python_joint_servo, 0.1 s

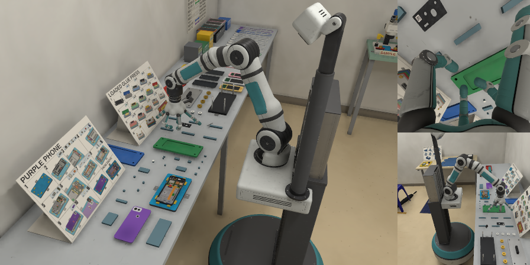R joints 19 23 104 0 53 -110, 549 -167 73, -1 1 -100, -2 100 1, 43, tips 0 -29 133, 112 -37 130, 17 24 133, -17 24 133, -112 -37 129. Torso joints 521. Base. Camera 33 1184 1033, 23 -79 -57, -96 -29 1
arm.servo_j([0.333, 0.396, 1.823, 0.009, 0.929, -1.926])
arm.gripper.move(0.043)
arm.move_thumb(0.000, -0.029, 0.133)
arm.move_index(0.112, -0.037, 0.130)
arm.move_middle(0.017, 0.024, 0.133)
arm.move_ring(-0.017, 0.024, 0.133)
arm.move_little(-0.112, -0.037, 0.129)
torso.move(0.521)
base.move(0.000, 0.000, 0.000)

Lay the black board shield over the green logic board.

arm.servo_j([0.430, 0.489, 1.703, 0.005, 0.949, -2.030])
arm.move_thumb(0.000, -0.030, 0.133)
arm.move_index(0.112, -0.037, 0.129)
arm.move_middle(0.018, 0.024, 0.133)
arm.move_little(-0.113, -0.037, 0.129)
